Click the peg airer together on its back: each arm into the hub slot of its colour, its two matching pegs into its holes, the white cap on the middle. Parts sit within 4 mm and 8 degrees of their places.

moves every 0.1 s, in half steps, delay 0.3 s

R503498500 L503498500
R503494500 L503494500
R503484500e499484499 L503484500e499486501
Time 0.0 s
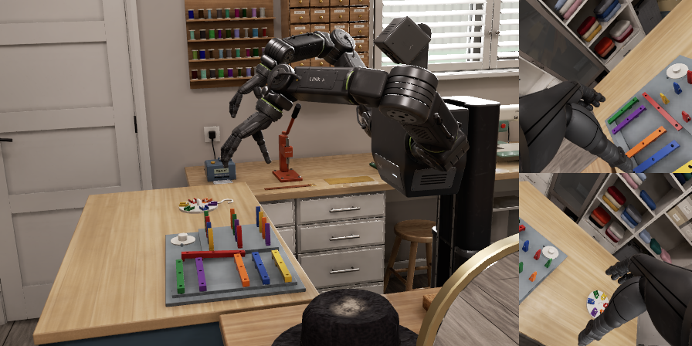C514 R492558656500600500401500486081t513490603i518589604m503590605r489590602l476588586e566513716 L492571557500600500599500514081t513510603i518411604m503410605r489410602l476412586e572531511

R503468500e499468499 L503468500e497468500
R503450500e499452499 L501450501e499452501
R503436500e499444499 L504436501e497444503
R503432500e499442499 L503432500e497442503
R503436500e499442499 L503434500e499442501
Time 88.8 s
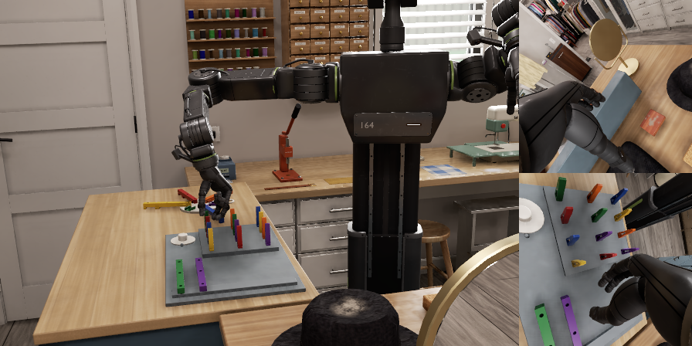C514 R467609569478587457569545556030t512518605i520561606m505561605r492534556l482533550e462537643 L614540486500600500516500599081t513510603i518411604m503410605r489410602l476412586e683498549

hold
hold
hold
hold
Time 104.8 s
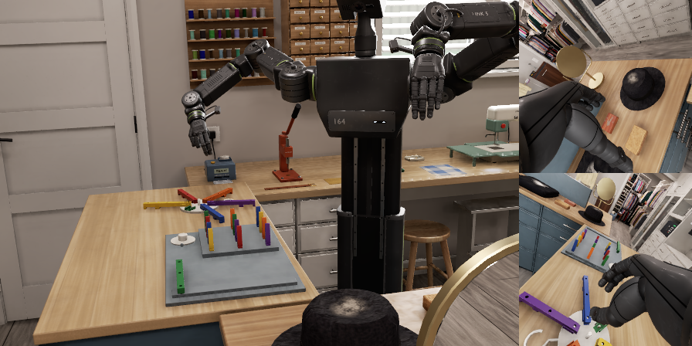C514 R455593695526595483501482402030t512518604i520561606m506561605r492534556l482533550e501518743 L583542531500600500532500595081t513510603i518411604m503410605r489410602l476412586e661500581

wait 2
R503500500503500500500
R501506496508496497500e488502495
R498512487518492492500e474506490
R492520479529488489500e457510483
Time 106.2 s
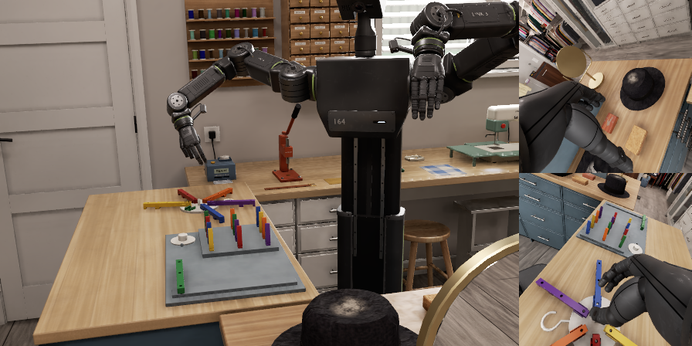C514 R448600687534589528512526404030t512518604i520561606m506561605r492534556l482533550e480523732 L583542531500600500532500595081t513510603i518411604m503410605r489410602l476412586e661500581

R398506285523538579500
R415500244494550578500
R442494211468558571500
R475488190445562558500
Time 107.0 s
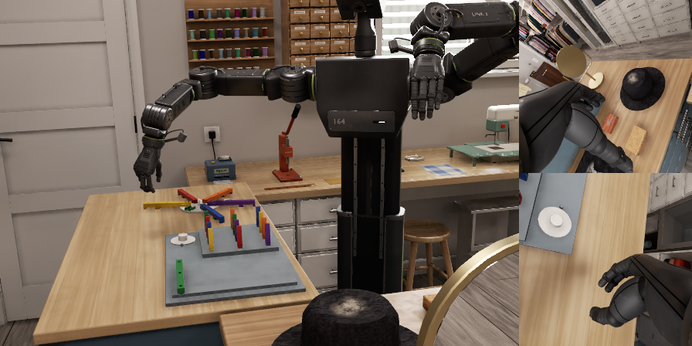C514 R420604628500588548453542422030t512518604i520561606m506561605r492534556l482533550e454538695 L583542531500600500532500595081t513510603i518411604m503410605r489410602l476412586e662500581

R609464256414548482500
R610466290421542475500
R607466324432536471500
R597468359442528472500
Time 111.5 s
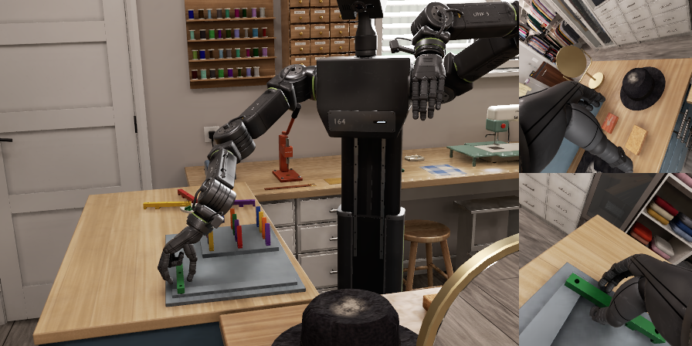C514 R452633534503598480401499483030t512518604i520561606m506561605r492534556l482533550e481571621 L583542531500600500532500595081t513510603i518411604m503410605r489410602l476412586e662500582

hold
Rt501509501i498496501m497496501
Ri499496501
R500498503t501510500i499496500m498495501
Rt501507499i500495500m500495500
Ri500495500m500494500
Ri500495500m500494499
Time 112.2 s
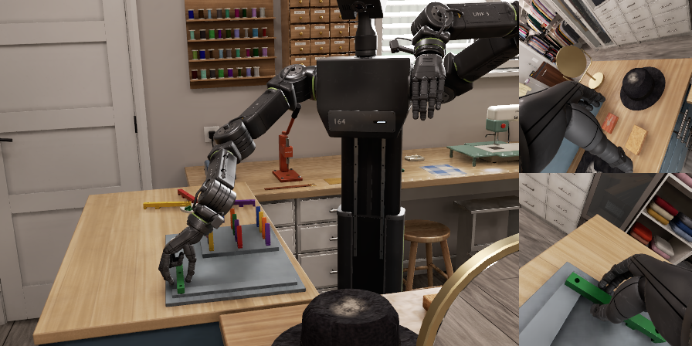C514 R452633534503598480401499483020t513525605i519558606m503558606r492534556l482533550e481571621 L583542531500600500532500595081t513510603i518411604m503410605r489410602l476412586e662500582

Rt500505499i499495499m500493498
Rt500509499i499494499m500492498
Rt500513497i499494499m500492497
Rt500516496
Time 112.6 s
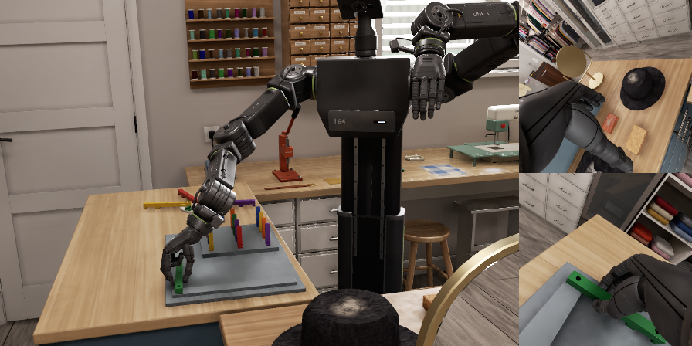C514 R452633534503598480401499483013t514528605i519554607m503553607r492534556l482533550e482571621 L583542531500600500532500595081t513510603i518411604m503410605r489410602l476412586e662500582

Rt500515496
Rt499513496
hold
hold
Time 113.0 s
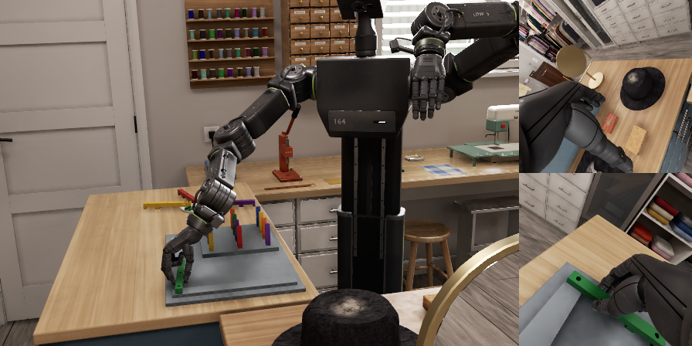C514 R452633534503598480401499483011t513528606i518553607m502552607r492534556l482533550e481571621 L583542531500600500532500595081t513510603i518411604m503410605r489410602l476412586e662500582

R500490503
R502478504
R499448510499496499500
R497420524499490499500
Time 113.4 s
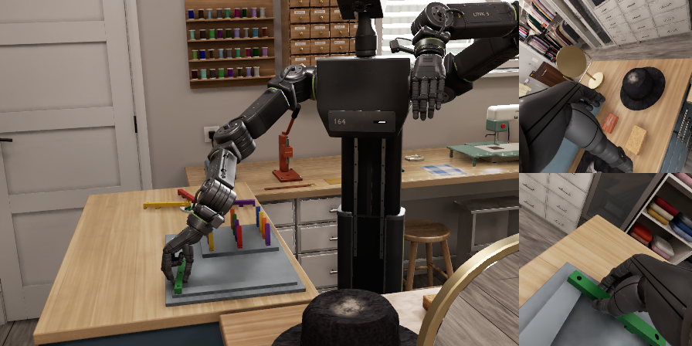C514 R452633534503598480401499483011t513529606i518553607m502552607r492534556l482533550e481571621 L583542531500600500532500595081t513510603i518411604m503410605r489410602l476412586e662500582

R491396551500474500500e411464578
R488392586500456500500
R480408624503436500500
R477432654503420500500
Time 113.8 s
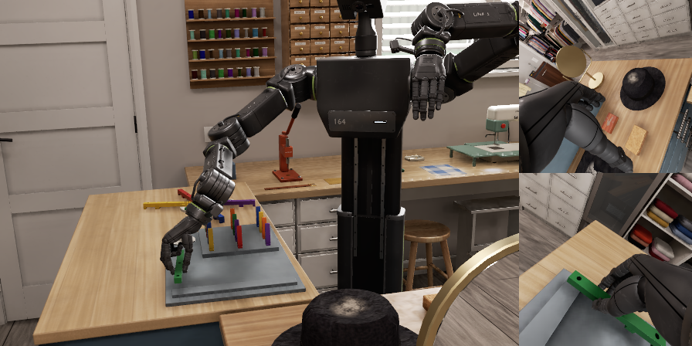C514 R452625536504598479402499480011t513529606i518553607m502552607r492534556l482533550e477570624 L583542530500600500532500595081t513510603i518411604m503410605r489410602l476412586e662500582

R475460674504410501500
R476478683504404501500
R477490684504402501500
R477496681503402500500
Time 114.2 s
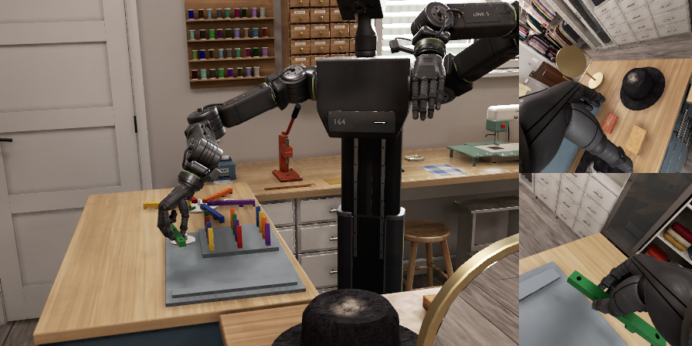C514 R449612554509598482414499449011t513529606i518553607m502552607r492534556l482533550e460563646 L583542531500600500532500595081t513510603i518411604m503410605r489410602l476412586e662500582

R477496678503404500500
R474496676500408500500
R474494673500410500500
R472494671499410501500
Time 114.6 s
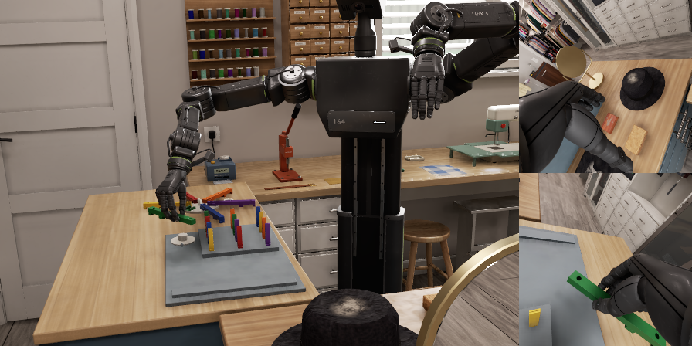C514 R445611587516598493458501409011t513529606i518553607m502552607r492534556l482533550e452547684 L583542531500600500532500595081t513510603i518411604m503410605r489410602l476412586e662500582

R472494671499408501500
R474494673497406500500
R476496677497404500500e518478546
R477500678497404500500
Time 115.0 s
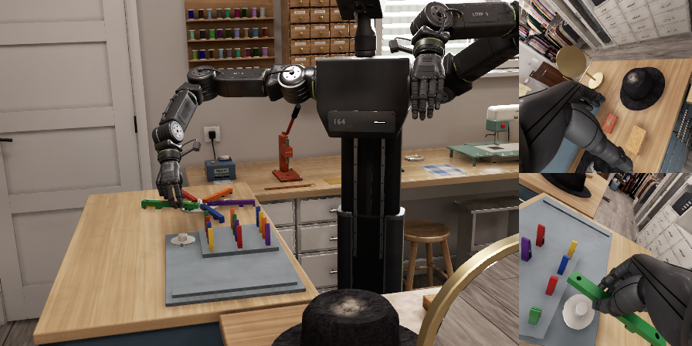C514 R442611611517599502500502400011t513529606i518553607m502552607r492534556l482533550e454537696 L583542531500600500532500595081t513510603i518411604m503410605r489410602l476412586e662500582

R479518680497404500500
R477536678499404501500
R479560667499412501500
R483576648500422500500
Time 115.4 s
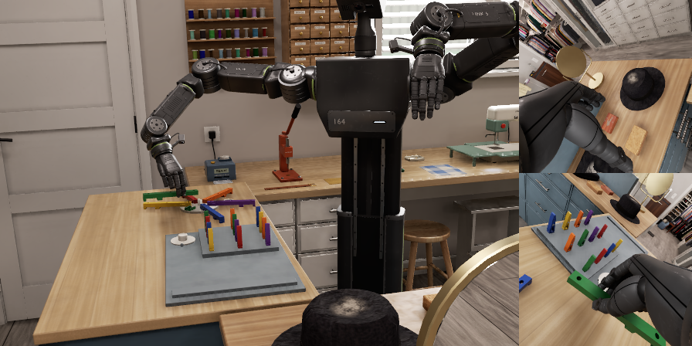C514 R438611639513599508549501413011t513529606i518553607m502552607r492534556l482533550e457531704 L583542531500600500532500595081t513510603i518411604m503410605r489410602l476412586e662500581

R488582613500440500500
R493578577501458501500
R495560544501476501500
R498540523
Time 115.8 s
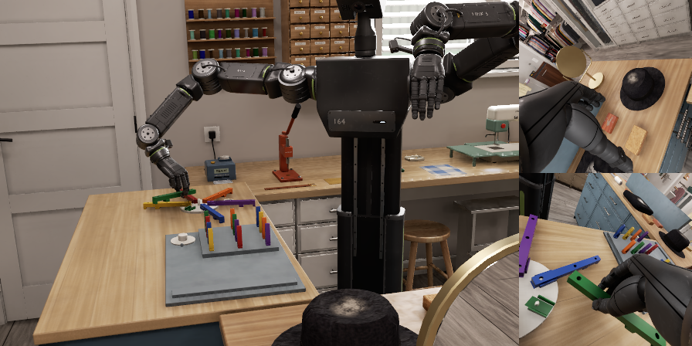C514 R435620664508599512583500445011t513529606i518553607m502552607r492534556l482533550e458532705 L583542531500600500532500595081t513510603i518411604m503410605r489410602l476412586e662500581

hold
R502508504
hold
hold
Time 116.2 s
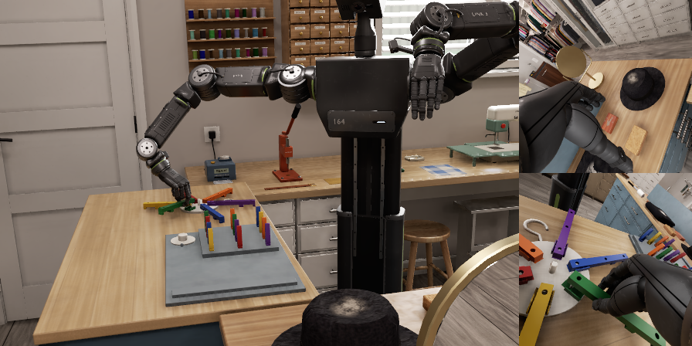C514 R433630672506599513590500457011t513529606i518553607m502552607r492534556l482533550e456537700 L583542531500600500532500595081t513510603i518411604m503410605r489410602l476412586e662500581

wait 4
R504498501
hold
hold
R503498500
hold
hold
